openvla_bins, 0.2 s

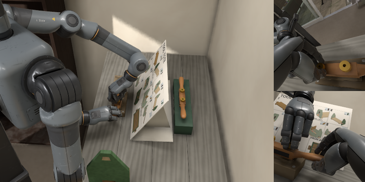R -104 108 1336, 52 22 82, 83 -34 -44, 21, tips 17 28 124, 25 63 125, 6 66 125, -13 41 65. L -92 37 1389, -1 72 69, 90 -29 32, 13, tips 17 -32 123, 25 -61 124, 6 -62 123, -14 -42 56. Base. Camera 1063, 0 -73 -69

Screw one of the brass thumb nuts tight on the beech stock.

128 128 128 128 128 128 49 128 128 128 128 128 128 128 128 128 128 128 128 129 129 128 127 189 185 1 128 128 128 128 128 128 128 128 128 128 128 128 128 128 128
